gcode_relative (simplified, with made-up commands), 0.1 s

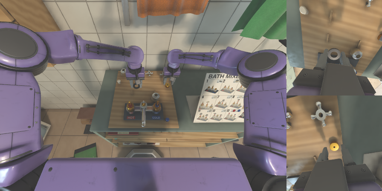R 597 -174 55, 0 0 -100, 0 -100 0, 44. L 519 41 124, 1 0 -100, 2 -100 0, 41. Base. Head 0 57. Camera 120 0 628, 54 0 -84, 0 -100 0

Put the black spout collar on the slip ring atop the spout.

T2 G91 G1 X-17.9 Y-6.0 Z11.2 A0.0 B0.0 C0.0 S28.3
